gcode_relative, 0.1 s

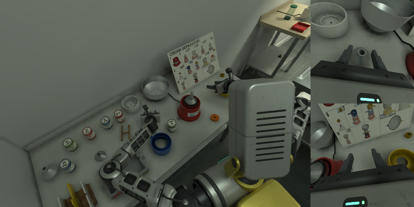R 520 -303 143, 80 5 -60, 6 -100 0, 55. L 590 108 38, 77 -29 -57, -36 -93 0, 56. Base. Camera 22 306 873, 58 -24 -78, -45 -89 -6

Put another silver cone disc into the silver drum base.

T1 G91 G1 X10.0 Y-20.4 Z-5.3 A0.1 B-0.1 C-0.8 S54.6
